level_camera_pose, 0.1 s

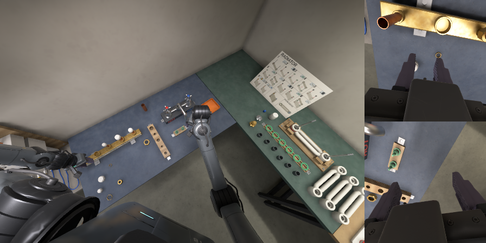R 82 713 237, 0 100 0, 93 0 -37, 94. L -574 805 43, 0 100 0, 84 0 53, 35. Base. Head 22 69. Camera 944, 0 93 36, 100 0 0
R521678309500600500593500463094 L356701261500600500584500553035 B500500500 E500500

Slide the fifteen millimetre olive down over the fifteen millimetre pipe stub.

L366714260500600500584500553035 E501500
